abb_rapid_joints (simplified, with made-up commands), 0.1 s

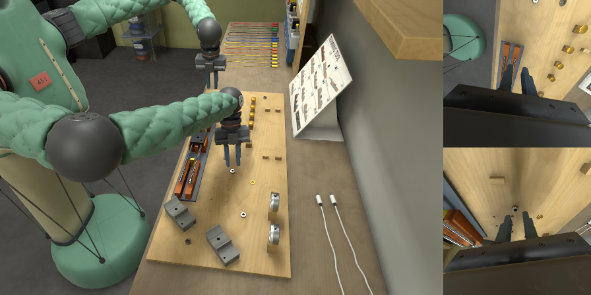R joints 98 25 -113 99 -99 90 -31, 787 -86 54, 10 -39 -91, 96 27 0, 24. L joints 101 54 -101 120 94 -85 -24, 664 229 163, 0 0 -100, 100 1 0, 18. Torso joints 671. Base. Camera 867 -742 720, -13 73 -67, 99 15 -3
T_ROB_R: MoveAbsJ [98.5,25.4,-112.8,99.5,-98.5,90.0,-31.3], v10, fine, tool0;
T_ROB_R: g_MoveTo 23.8;
T_ROB_L: MoveAbsJ [101.3,54.3,-101.4,120.5,94.1,-84.8,-24.1], v10, fine, tool0;
T_ROB_L: g_MoveTo 18.2;
Set_torso [671.3];
Set_base [0.0,0.0,0.0];

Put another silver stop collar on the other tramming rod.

T_ROB_R: MoveAbsJ [98.4,25.2,-113.0,99.6,-98.9,90.1,-31.2], v20, fine, tool0;
T_ROB_L: MoveAbsJ [101.3,54.4,-101.4,120.5,94.1,-84.8,-24.2], v20, fine, tool0;
T_ROB_L: g_MoveTo 18.8;
